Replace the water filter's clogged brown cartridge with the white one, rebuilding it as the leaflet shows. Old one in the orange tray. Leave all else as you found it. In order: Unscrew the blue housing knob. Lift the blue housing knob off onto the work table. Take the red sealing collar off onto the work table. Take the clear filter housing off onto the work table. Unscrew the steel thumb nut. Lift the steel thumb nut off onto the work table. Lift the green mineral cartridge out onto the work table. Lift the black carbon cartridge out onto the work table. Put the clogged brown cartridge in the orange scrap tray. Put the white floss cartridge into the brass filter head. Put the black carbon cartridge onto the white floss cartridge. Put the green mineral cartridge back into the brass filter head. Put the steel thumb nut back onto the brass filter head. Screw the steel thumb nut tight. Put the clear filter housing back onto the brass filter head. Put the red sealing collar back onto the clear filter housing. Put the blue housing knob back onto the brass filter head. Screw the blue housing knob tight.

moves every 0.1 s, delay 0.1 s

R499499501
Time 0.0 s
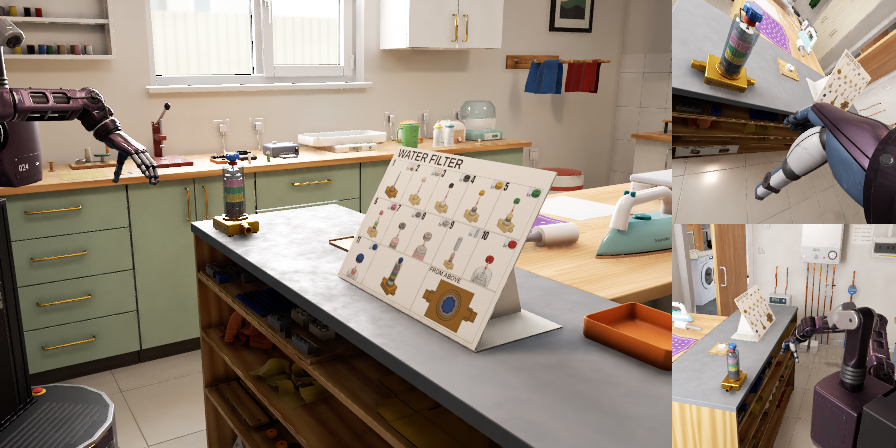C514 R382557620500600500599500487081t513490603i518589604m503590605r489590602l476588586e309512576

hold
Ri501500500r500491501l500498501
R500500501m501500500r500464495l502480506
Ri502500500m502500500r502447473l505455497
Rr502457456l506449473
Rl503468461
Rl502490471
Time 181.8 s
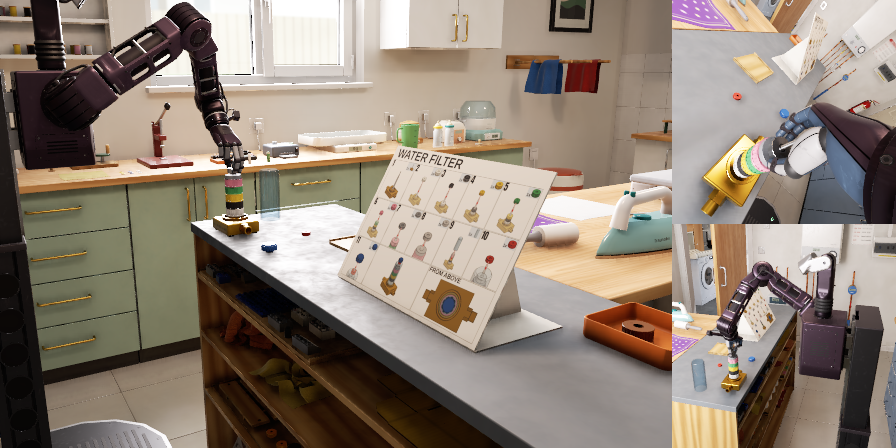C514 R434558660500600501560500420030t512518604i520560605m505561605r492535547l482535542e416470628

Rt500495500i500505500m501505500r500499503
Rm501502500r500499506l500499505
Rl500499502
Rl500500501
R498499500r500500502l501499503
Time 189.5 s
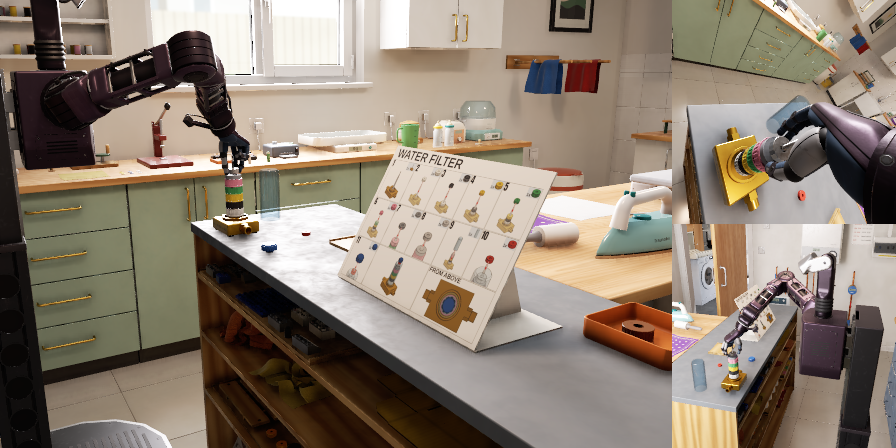C514 R433558660500600499524501597039t512513604i520565606m505565605r492534555l482533550e429487576

R501499501501465499500e505526492
R500500501500460500500e509542494
R499500500500454500500t500501500i500498500m500499500e510544503
R499500500500450500500t500511500i500489500m500489500
R498500501500447500500t500505500i500497500m500497500
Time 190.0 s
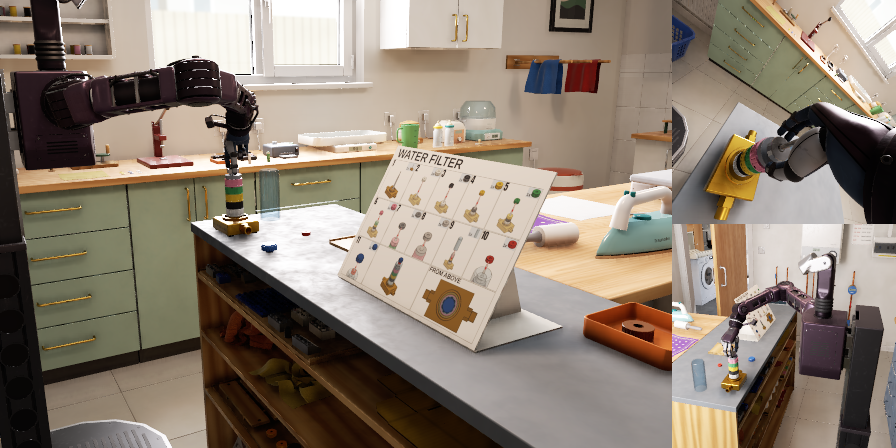C514 R434558659501600499453501589034t512516604i520562606m505562606r492534555l482533550e433503577

R498499502500450500500t500504501i500495500m500495500
R498499502500459500500t500501500i500497499m500498499e506506532
R498500501500474500500t501509498i499493498m500494498r500500499l500500499e503497522
R498500500t501515496i499491498m500493498r500500497l500500498
R498499500500505499500t500517495m500494498l501500498e499491497
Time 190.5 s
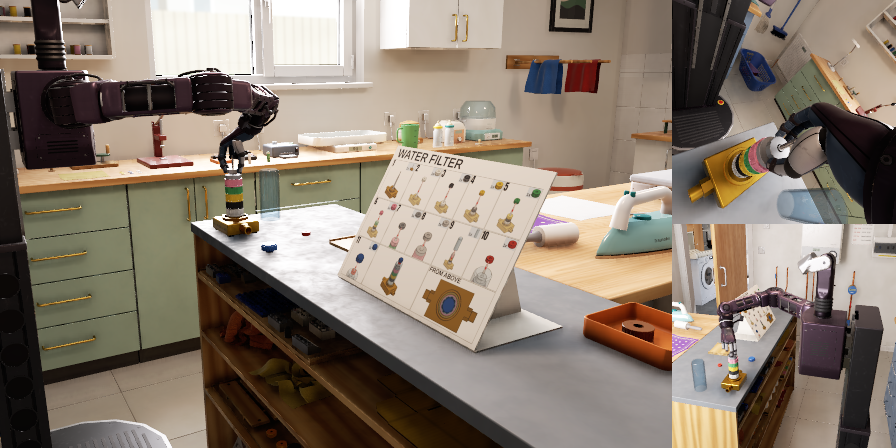C514 R434558660500600500412500547025t514519604i520557605m505556605r492534554l482533549e435506589

R498500500500519499500t500517495i499491498m500493498l501500498
R499499500500534499500r500500498l501500498
R499499500500546499500m499493498r500500498l500500498
R499500500500551500500r500500498l500500498
R499500501500550500500
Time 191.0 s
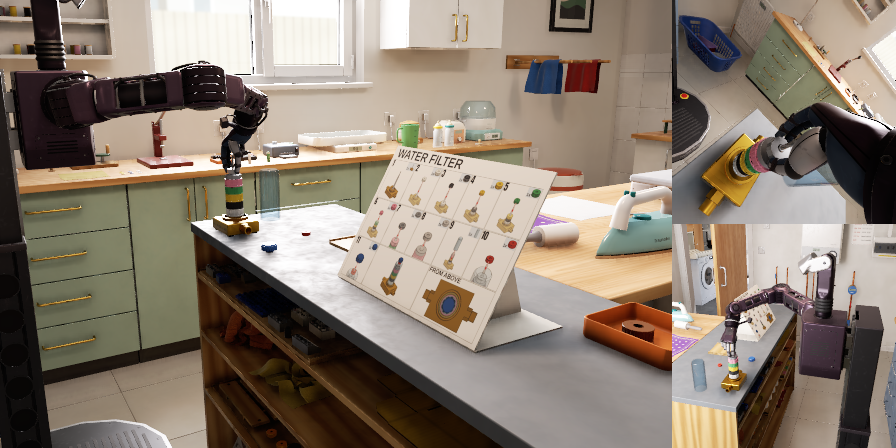C514 R434558660501600499455501589024t512520604i520556605m505557605r492534551l482533546e432502577

R499500501500547500500r500500498l500500498
R499500501500543500500e493475494
R498500500500541500500
R498500500500542501500t503516496r499501499l500501499e498487504
R499500500500545500500
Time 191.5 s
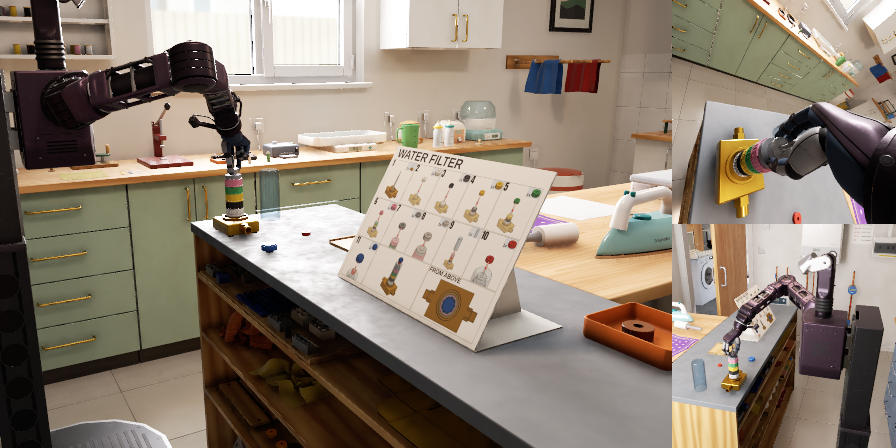C514 R433558660500600499529501596024t511520604i520556605m505557605r492534549l482533544e430492574

R499500501500549500500
R499499501500553500500
R498499501500555500500t504515496m500491497r500501499l500501499e505488545
R498500501500556500500e497468559
R497500501499557499500e487455569
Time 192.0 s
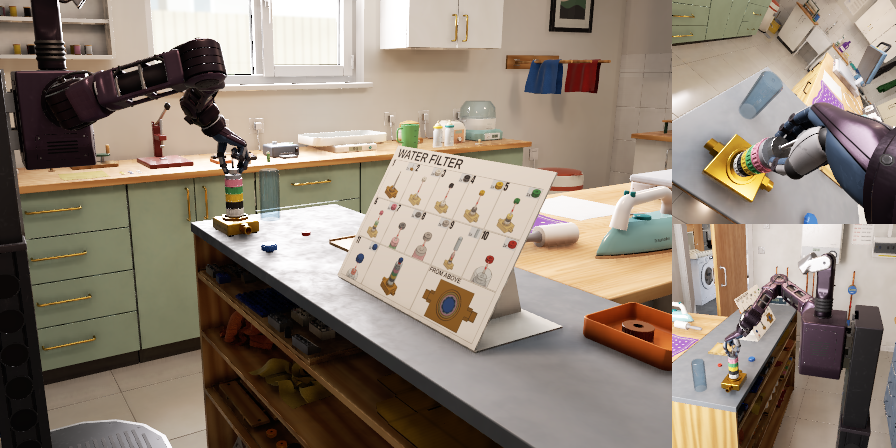C514 R434558660499600501593501536024t512520604i520556605m505557605r491535548l482535543e432487592

R497499501498557500500e476453572
R498499501498556500500e469459568
R498499501499556500500e471474558
R498499501500555499500e477488547
R497499501500546500500e483496535
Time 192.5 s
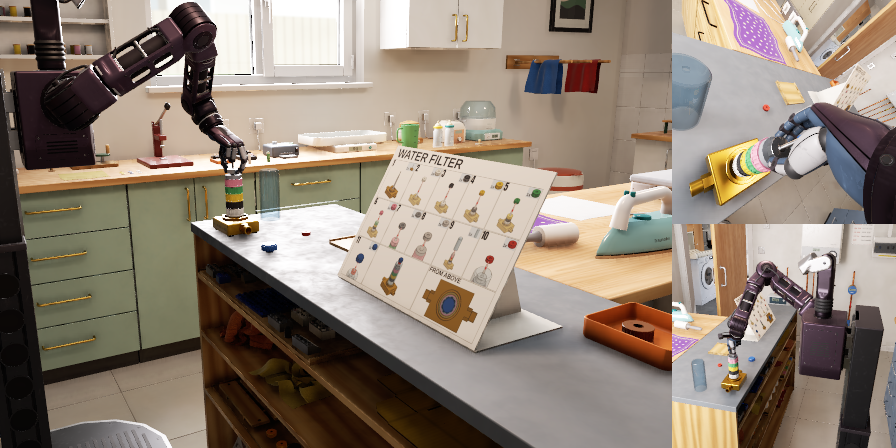C514 R434558660500600501582500443024t512520604i520556605m505557605r491535547l482535542e419470622

R497499501500534500500t502511498i499494499m500494498r500501500e487498524
R498499502500519501500t500503500i500498500m500498500r500501500
R498499502499508501500t500499500i500501500m500501500r500499500
Rt500497500i500503500m500503500r500499500
R497500502500500500500t500495500i500507500m500505500
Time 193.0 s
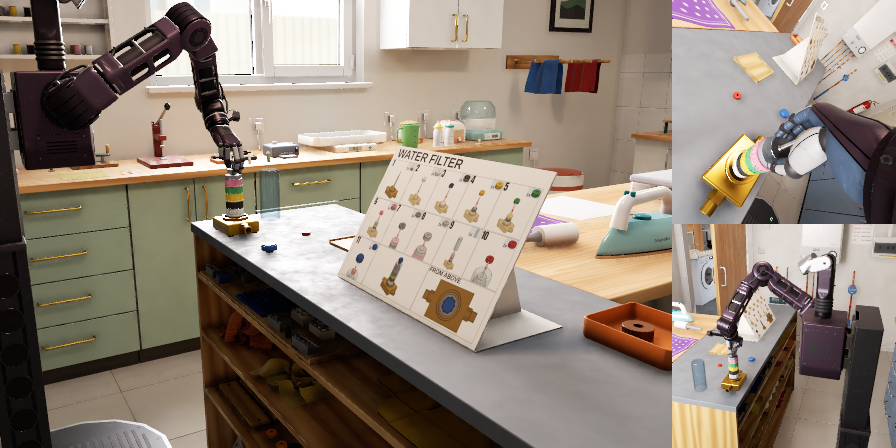C514 R434558660500600500560500420028t512518604i521558606m505559605r492535547l482535542e416470628

Rt500494500i499508500m500507500r500499502l500499503
Rt500496500i499505500r500499505l501498503
Rm500502500r500500504l500499505
R499500500500498500500r500500503l500499503
R499500500500487500500
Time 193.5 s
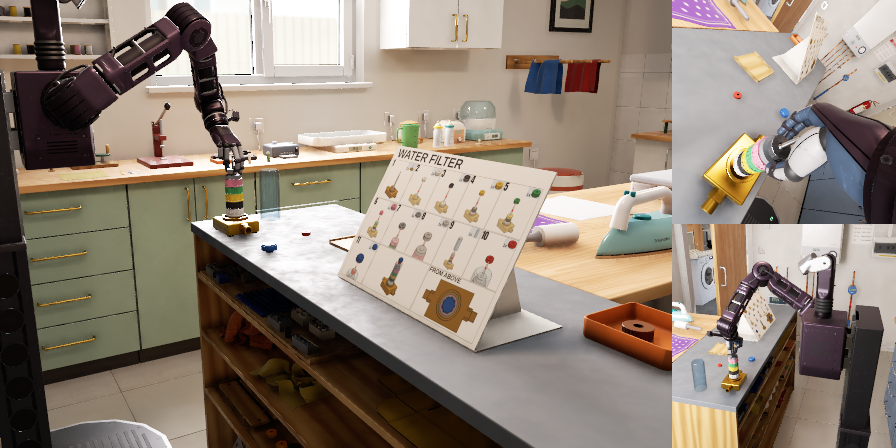C514 R433558660500600501561501420039t512513604i520565606m505565605r492534552l482533547e416470628

R499499500500474500500r500500502l500500501
R499499500500460500500l501500501
R499499500500450500500r500500502l501500501e509495470
R498500500500446500500r500500502l501500501e515501460
R498500500500445500500l500500501e522511449
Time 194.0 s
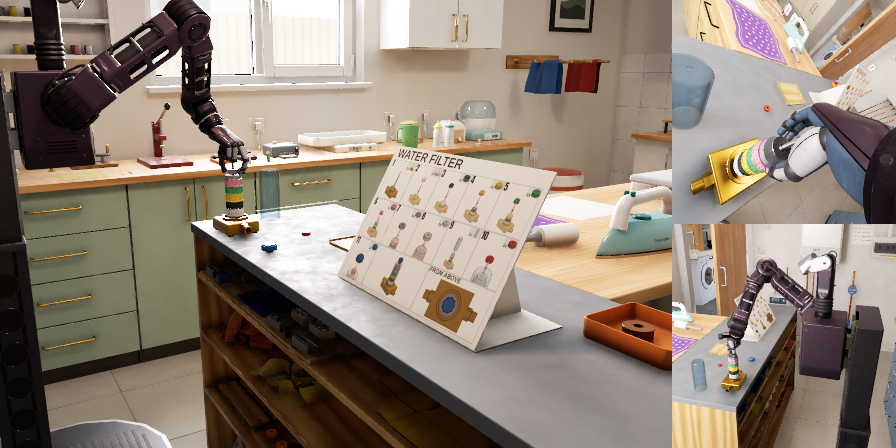C514 R433558660499600500598501480039t512513604i520565606m505565605r492534555l482533549e419468616

R499500500500445500500l500500501e528526437
R499499501501445500500l500500501e528541427
R499500500501445500500e521550426
R500500500501445499500e510545435
R500500500500448499500
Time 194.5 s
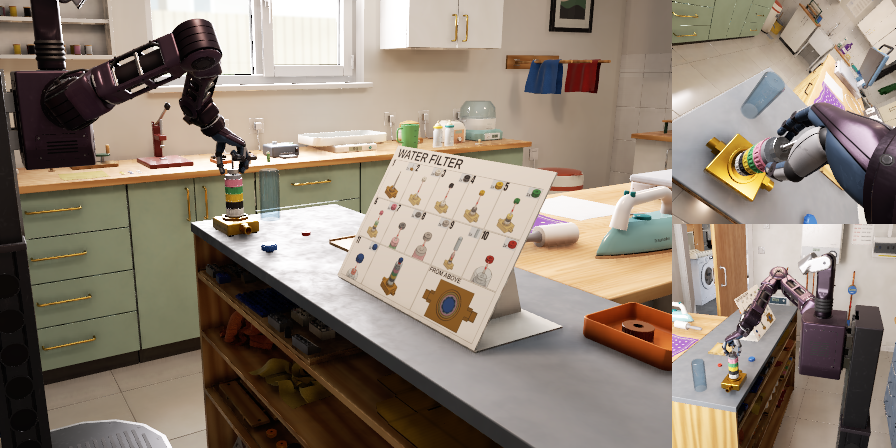C514 R433558660499600499571501570039t512513604i520565606m505565605r492534555l482533550e430486583

R500500501500451500500
R499499501500457501500e495496488
R501499501501462500500e499505491
R501499501501465499500e504521490
R500500501500462499500e509540493
